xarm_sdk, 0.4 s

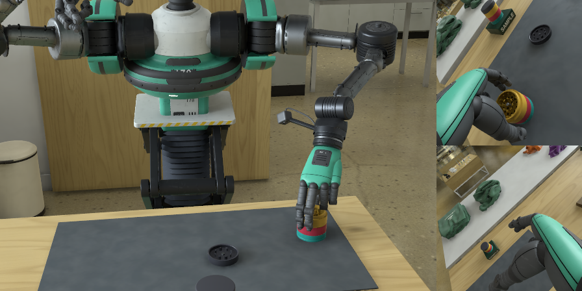R 491 -150 456, 55 65 -52, 65 -73 -22, 96, tips 15 -12 123, 24 105 124, 6 106 125, -10 40 66, -22 39 60. L 547 245 49, -1 0 -100, -89 45 1, 80, tips 15 1 124, 24 -94 125, 6 -94 125, -10 -40 65, -21 -40 58. Camera 1527 -17 590, -93 7 -36, 8 100 -1
right.set_servo_cartesian([491.1, -150.2, 455.5, -156.8, -55.3, 22.4])
right.set_gripper_position(850)
right.move_thumb(15.0, -12.3, 123.0)
right.move_index(23.7, 105.4, 124.3)
right.move_middle(6.1, 106.3, 125.3)
right.move_ring(-9.7, 39.9, 66.3)
right.move_little(-21.6, 39.4, 60.0)
left.set_servo_cartesian([547.2, 245.1, 49.3, 179.5, -0.1, -116.6])
left.set_gripper_position(707)
left.move_thumb(14.9, 0.6, 124.3)
left.move_index(23.9, -94.5, 125.2)
left.move_middle(6.1, -94.1, 125.3)
left.move_ring(-9.9, -40.4, 64.5)
left.move_little(-21.5, -39.8, 58.5)

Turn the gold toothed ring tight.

right.set_servo_cartesian([491.2, -150.5, 455.3, -156.8, -55.3, 22.4])
right.move_thumb(14.9, -12.0, 123.1)
right.move_index(23.8, 105.4, 124.3)
right.move_middle(5.4, 106.3, 125.3)
right.move_ring(-9.7, 40.2, 66.0)
right.move_little(-21.5, 39.4, 59.9)
left.set_servo_cartesian([550.3, 245.9, 50.5, 180.1, 0.1, -72.2])
left.move_thumb(15.0, 0.9, 124.3)
left.move_index(23.9, -94.4, 125.2)
left.move_middle(6.1, -94.3, 125.3)
left.move_ring(-9.9, -40.4, 65.9)
left.move_little(-21.3, -38.8, 59.6)
